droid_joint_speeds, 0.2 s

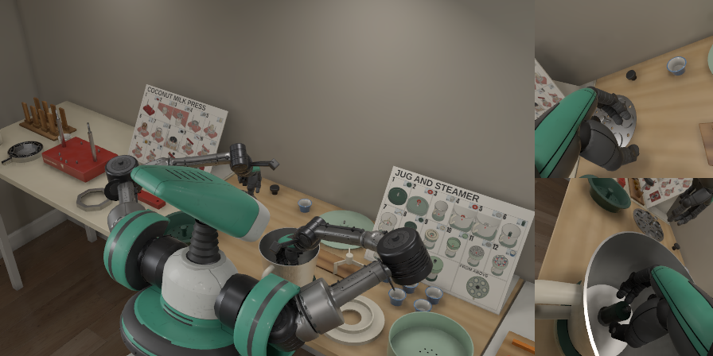R joints 136 39 -124 126 91 -31 22, 411 5 88, 0 -1 -100, 43 90 -1, 34, tips 15 22 125, 24 71 125, 6 71 125, -10 41 66, -22 39 60. L joints 113 59 -94 106 62 -83 74, 585 265 145, -1 0 -100, -90 -43 1, 38, tips 15 -20 124, 24 -73 125, 6 -74 125, -10 -40 66, -21 -39 60. Torso joints 176. Base. Camera -666 -752 1234, 67 51 -54, 60 -80 -2

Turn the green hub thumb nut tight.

[-1.05, 0.25, 1.02, -0.47, 1.05, -0.78, -2.39, 0.64, 0.000, 0.000, 0.000, 0.000, 0.000, 0.000, 0.000, 0.000, 0.000, 0.000, 0.000, 0.000, 0.000, 0.000, 0.000, 0.00, 0.02, 0.00, 0.00, 0.01, 0.01, -0.01, 0.60, 0.000, 0.000, 0.000, 0.000, 0.000, 0.000, 0.000, 0.000, 0.000, 0.000, 0.000, 0.000, 0.000, 0.000, 0.000, -0.002, 0.000, 0.000, 0.00]
